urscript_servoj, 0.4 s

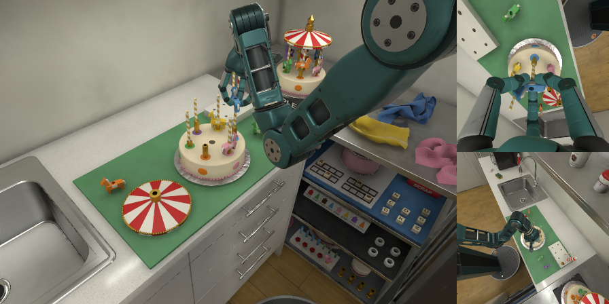R joints 13 22 124 -25 -110 -150, 464 -125 217, 8 4 -100, -54 84 -1, 15, tips 0 -14 151, 11 6 151, -18 11 153. Torso joints 828. Base. Camera -10 409 654, 52 -54 -66, -71 -70 2
servoj([0.2269, 0.3825, 2.1631, -0.4432, -1.9166, -2.6256])
rq_move(228)
set_thumb([0.000, -0.014, 0.151])
set_index([0.011, 0.006, 0.151])
set_middle([-0.018, 0.011, 0.153])
set_torso([0.828])
set_base([0.000, 0.000, 0.0000])

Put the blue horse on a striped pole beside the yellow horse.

servoj([0.2260, 0.3406, 2.1359, -0.4343, -1.8545, -2.5948])
rq_move(253)
set_thumb([0.000, -0.011, 0.150])
set_index([0.006, 0.003, 0.148])
set_middle([-0.009, 0.005, 0.148])
